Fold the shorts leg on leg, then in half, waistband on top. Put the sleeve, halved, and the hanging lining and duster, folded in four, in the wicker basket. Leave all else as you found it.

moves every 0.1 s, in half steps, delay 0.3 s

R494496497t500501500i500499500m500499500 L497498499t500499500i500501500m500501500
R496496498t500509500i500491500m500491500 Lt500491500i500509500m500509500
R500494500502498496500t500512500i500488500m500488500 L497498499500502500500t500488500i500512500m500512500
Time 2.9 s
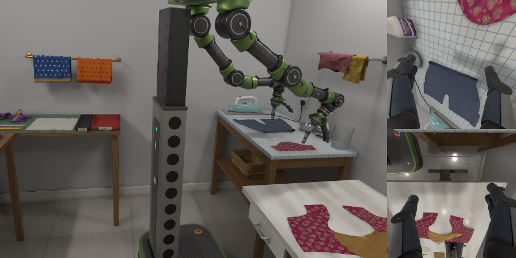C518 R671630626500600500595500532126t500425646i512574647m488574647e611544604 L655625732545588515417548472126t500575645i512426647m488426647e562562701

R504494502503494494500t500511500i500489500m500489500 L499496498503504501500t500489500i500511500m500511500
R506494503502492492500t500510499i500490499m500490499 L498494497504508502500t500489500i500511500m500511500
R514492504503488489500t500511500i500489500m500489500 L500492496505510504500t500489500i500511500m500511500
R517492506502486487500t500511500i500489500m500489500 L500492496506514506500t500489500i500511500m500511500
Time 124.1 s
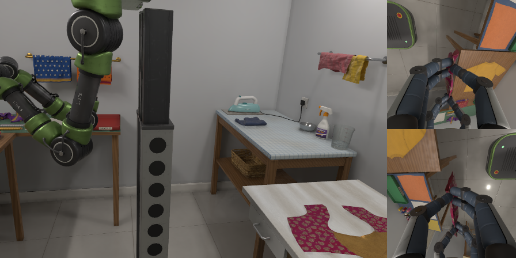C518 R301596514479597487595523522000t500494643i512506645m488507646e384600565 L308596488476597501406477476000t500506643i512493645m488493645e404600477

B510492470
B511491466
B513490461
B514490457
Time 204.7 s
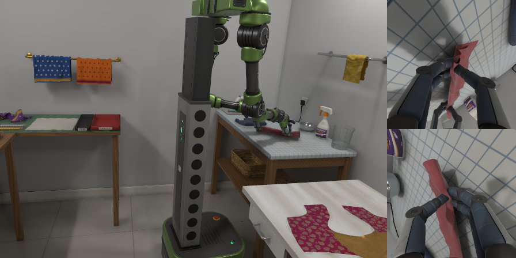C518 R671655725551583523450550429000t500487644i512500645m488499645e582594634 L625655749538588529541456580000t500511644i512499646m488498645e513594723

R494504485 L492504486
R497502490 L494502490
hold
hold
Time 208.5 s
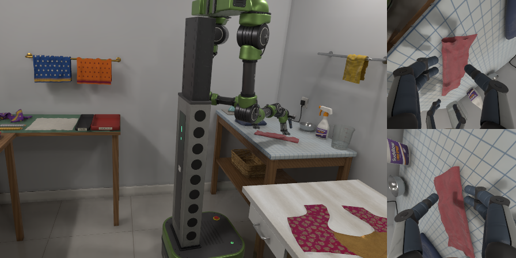C518 R665644713551583523450550429049t500466645i512533647m488533647e573596622 L619643737539587530541454579049t500534646i512467647m488468647e508592729

R501490495502508503500 L507486496499504503500
R504484491502510503500t500499500 L512478493498506504500t500501500
R505478488502516508500m500501500 L520470491498510504500i500499500m500499500
R507472484503520510500t500498500i500501500m500501500 L525462488498512504500t500502500i500498500m500498500
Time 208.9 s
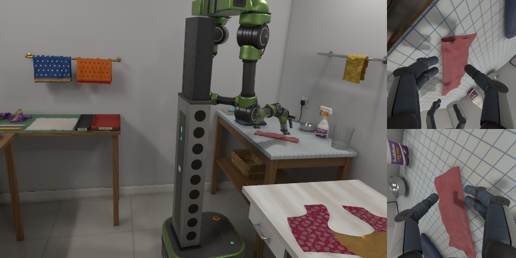C518 R665643713550583522448550430050t500466645i512533647m488533647e573596622 L620642737539587529542455579050t500534646i512467647m488467647e508592729

R510466481504524511500 L532456484497516506500
R511462475505526513500t500498500i500502500m500502500 L538448483496518509500t500502500i500498500m500498500
R515454470505530513500 L546440480496520509500
R517448465504532516500t500498500i500502500m500502500 L551434476494522510500t500502500i500498500m500498500
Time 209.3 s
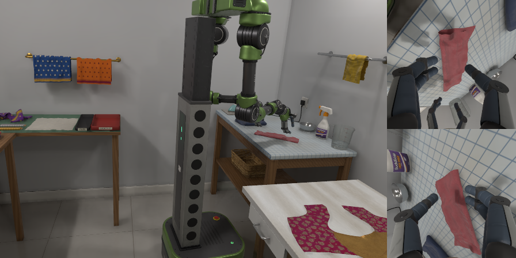C518 R666640711548585519441548436052t500465645i512534647m488534647e574596622 L623638736538589526547457577052t500535646i512466647m488466647e509593728

R519444461505532518500 L554432474494524510500
R519440461504528519500t500498500i500502500m500502500 L556434473494526510500t500502500i500498500m500498500
R520438459505524520500 L557436470494526510500
R523434455506520522500t500498500i500502500m500502500 L558438469494526510500t500502500i500498500m500498500
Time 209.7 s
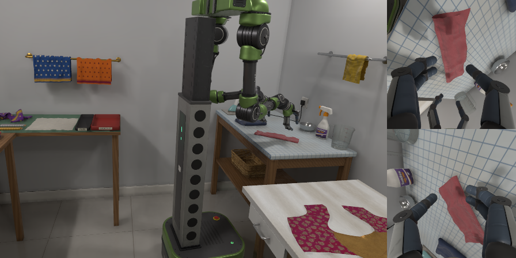C518 R669631706543589513425544450056t500463645i512535647m488535647e576596624 L632627732535592518560463571056t500537646i512464647m488464647e518595725

R522432450507516521500i500502500m500502500 L557438467494526510500
R524430449507514521500t500498500i500502500m500502500 L559440466494526510500t500502500i500498500m500498500
R523432448505514520500i500502500 L559444466495524512500
R522434450505514520500i500502500m500502500 L559448466495524512500m500498500
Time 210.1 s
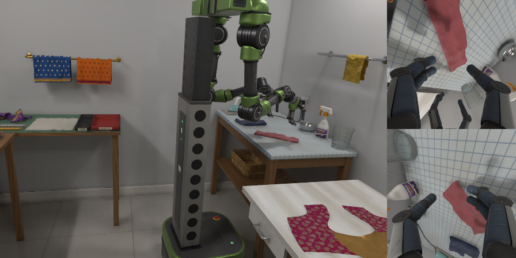C518 R673621699533594512415535462059t500461645i512537647m488537647e579595626 L642617727532594510572469562059t500539645i512462647m488462647e531596722

R523440455504514519500t500499500 L558450465495524512500t500501500i500499500
R520444459505514518500t500498500i500502500m500502500 L560452464493526511500t500501500i500498500
R519448461504516516500 L559454462493526511500m500499500
R519450464504516516500i500502500m500502500 L561454461494526510500t500502500m500498500
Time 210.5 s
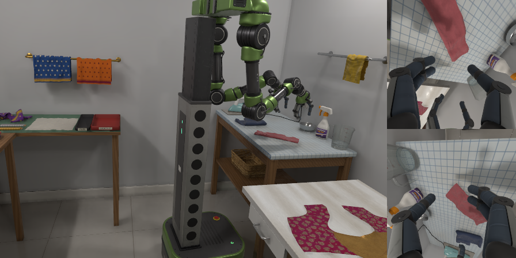C518 R677611691524596512409527469062t500460645i512539647m488539647e583595628 L651609722527596504581476554062t500540645i512461647m488461647e542596720

R520452466503518514500 L560456459494526510500
R521454468503518514500t500499500 L561458458494524510500i500499500
R519456469503518514500i500501500m500501500 L560460456493524511500
R518458471503516514500t500498500i500501500m500501500 L562460455494524510500t500501500i500498500m500499500
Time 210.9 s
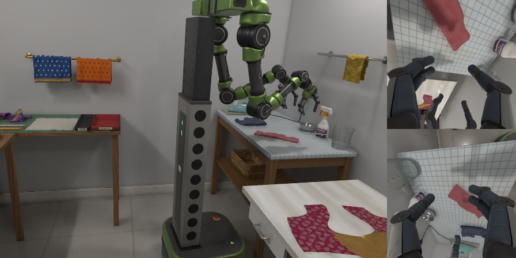C518 R680603685516598513404519478065t500458645i512540647m488540647e590593631 L661602715520598497589483542065t500541645i512460647m488460647e558594719

R518460471503516514500t500499500 L563462453494526510500
R517462474502516512500t500499500i500501500m500501500 L563464453494526510500t500501500m500499500
R516466475502514512500i500501500m500501500 L558468456494524510500t500501500m500499500
R514470480501512511500 L552470459494520510500
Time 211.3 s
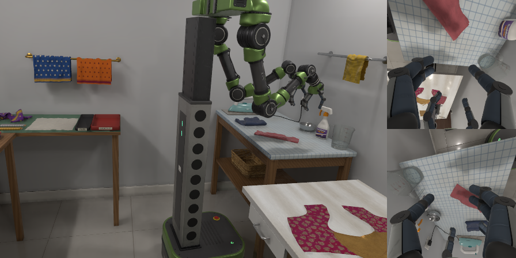C518 R684595679509599514401510489067t500457645i512541647m488541646e599590634 L674595707512599491596491527067t500543645i512458647m488459647e577587716

R511476482500510509500 L545476463495518507500
R507480489501510506500t500499500i500501500m500501500 L538480467497516506500t500501500i500499500m500499500
R504484491501508506500 L531484473496512505500
R503488494500506504500 L524486477498510504500
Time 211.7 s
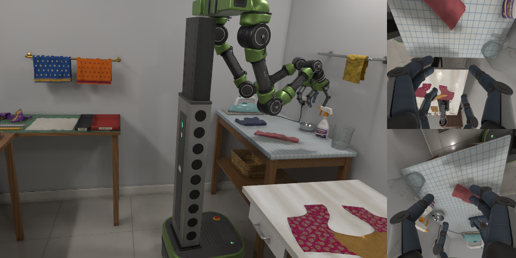C518 R687590676503599515400504497068t500457645i512542647m488542646e605587635 L683590700504599487599498515068t500543645i512458647m488458647e589579714

R501492495500504504500 L516490484
R501494497 L510494490498504501500
hold
hold
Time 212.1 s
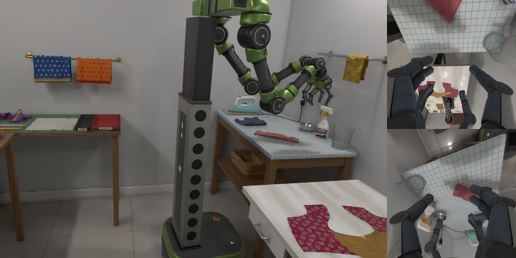C518 R688588674501599515400500501069t500456645i512543646m488542646e608585636 L688588696500599485600501508069t500544645i512457647m488458647e595575713

R498498501
hold
hold
hold
hold
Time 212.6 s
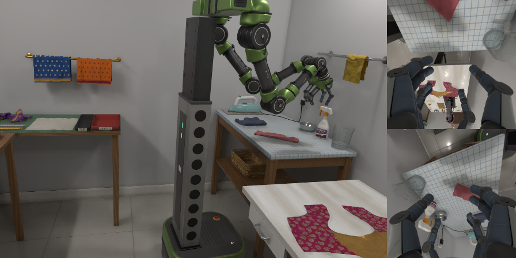C518 R688588674500599516400500501069t500456645i512543646m488542646e609585636 L689588695500599484600501508069t500544645i512457647m488458647e596574713

R497498502 L497500502
hold
L497498502
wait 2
B500502499
B499507496
B497516492
B495524488
B493532484
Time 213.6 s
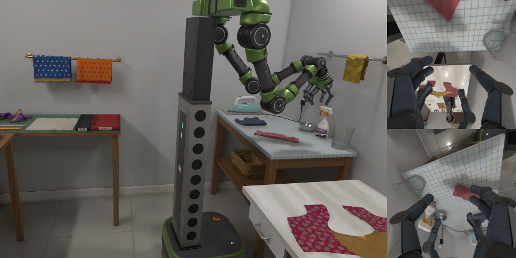C518 R688588674500599516400500502069t500456645i512543646m488542646e608585637 L689588695500599484600501507069t500544645i512457647m488458647e596574714

B492540481
B492547477
B491553474
B490557471
